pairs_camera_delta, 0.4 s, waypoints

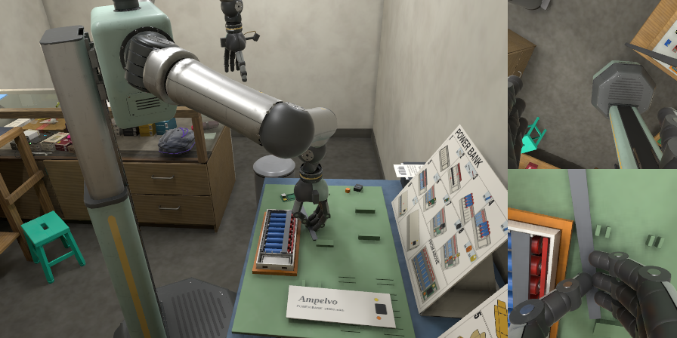R 161 149 1134, 7 86 50, 99 -12 8, 0, tips 0 -9 144, 23 6 146, 0 7 146, -23 8 146. L -60 -362 1498, 7 86 50, 34 45 -83, 126, tips 0 76 145, 23 -74 147, 0 -74 147, -23 -74 147. Base. Camera 735, -7 -86 -50

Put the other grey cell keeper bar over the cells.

R: position x=-1 y=-9 z=-5 rotation rx=+0.2 ry=-0.2 rz=-0.6 thumb thumb_x=+0 thumb_y=+7 thumb_z=-3 index index_x=+0 index_y=-3 index_z=-1 middle middle_x=+0 middle_y=-4 middle_z=-1 ring ring_x=+0 ring_y=-4 ring_z=-2 | L: position x=+0 y=+0 z=+0 | base forward=+0 left=+0 turn_left=+0.0
